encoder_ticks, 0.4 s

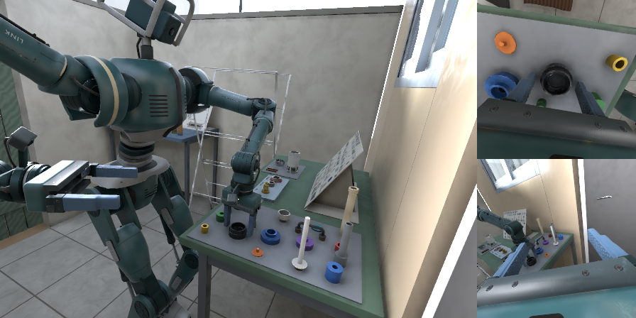R joints -2 126 -67 129 69 72 4, 320 -362 264, 82 57 -4, 57 -82 0, 110. L joints 82 5 -111 85 84 -67 -14, 410 -38 24, -1 -1 -100, -99 11 1, 74. Torso joints 403. Base. Camera 666 -632 458, -40 86 -31, 90 44 7
2023,3478,1288,3521,2828,2863,2096,110,2985,2105,787,3015,3008,1282,1893,74,403,0,0,2048

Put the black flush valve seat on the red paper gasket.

2023,3478,1288,3521,2828,2864,2096,110,2980,2104,785,3011,3005,1285,1891,45,403,0,0,2048
